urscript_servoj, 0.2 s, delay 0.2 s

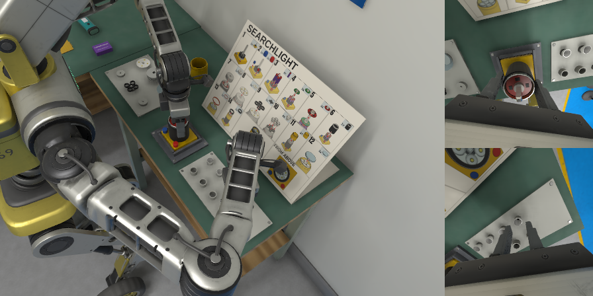R joints 94 70 -105 118 -94 79 -115, 373 -294 48, 0 0 -100, -28 -96 0, 30. L joints 98 7 -102 106 -85 77 -99, 327 -44 79, 0 0 -100, -29 -96 0, 63. Torso joints 355. Base. Camera 89 -610 860, 32 46 -83, 87 -49 6
servoj([1.6402, 1.2141, -1.8344, 2.0667, -1.6470, 1.3805, -2.0034]) # right
rq_move(186) # right
servoj([1.7186, 0.1196, -1.7759, 1.8520, -1.4811, 1.3478, -1.7328]) # left
rq_move(109) # left
set_torso([0.355])
set_base([0.000, 0.000, 0.0000])

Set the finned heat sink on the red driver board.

servoj([1.7316, 0.1258, -1.7598, 1.8569, -1.4645, 1.3626, -1.7560]) # left
rq_move(98) # left
set_base([0.000, 0.000, -0.0003])
